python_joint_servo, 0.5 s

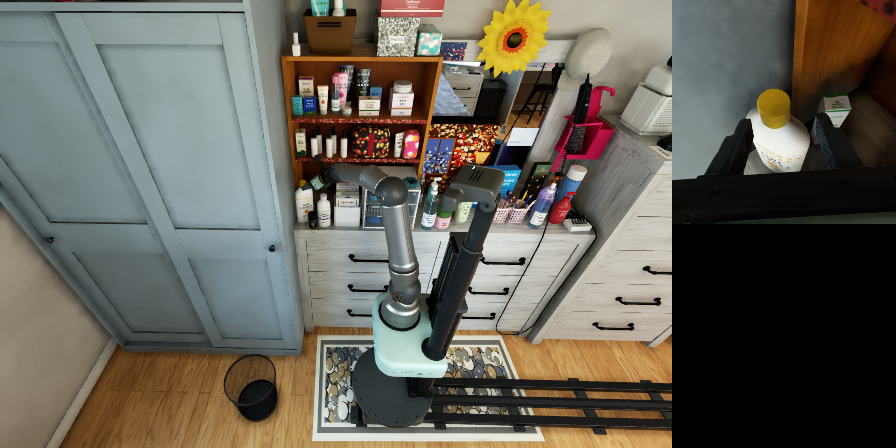R joints 37 11 -23 103 58 26 110, 433 -479 1120, 65 -46 -60, -54 -84 6, 58. Torso joints 450. Base. Camera 264 768 1961, 3 -76 -65, -100 -3 0
arm.servo_j([0.643, 0.197, -0.395, 1.806, 1.004, 0.450, 1.914])
arm.gripper.move(0.058)
torso.move(0.450)
base.move(0.000, 0.000, 0.000)

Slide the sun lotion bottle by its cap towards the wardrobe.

arm.servo_j([0.778, 0.226, -0.372, 1.801, 1.171, 0.553, 1.563])
